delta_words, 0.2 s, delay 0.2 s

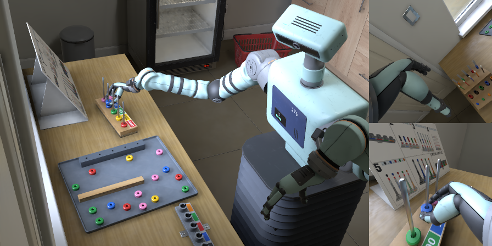R -249 1076 1495, -55 73 -40, -61 -3 79, 11, tips 13 23 104, 13 56 105, 5 38 52. L 259 711 632, 0 100 0, 92 0 39, 81, tips 13 10 103, 18 -89 104, 3 -90 105. Base. Camera 1137, 4 62 79, 100 -6 0

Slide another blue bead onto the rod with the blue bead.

R down 5 tipaway 0 close 11t500499500i500499500m500500500 L right 0
